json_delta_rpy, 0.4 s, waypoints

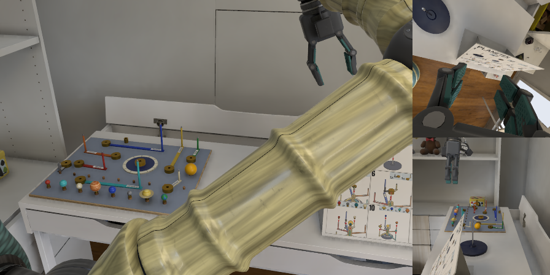R 658 -628 414, -8 -38 -92, 0 -92 38, 64. Camera -195 -419 669, 88 10 -46, 11 -99 0

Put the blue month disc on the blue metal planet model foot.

{"arm": {"position": {"x": 40.4, "y": 118.8, "z": -71.7}, "rotation": {"roll": 4.5, "pitch": -9.1, "yaw": -0.8}, "grip": 0.44}}
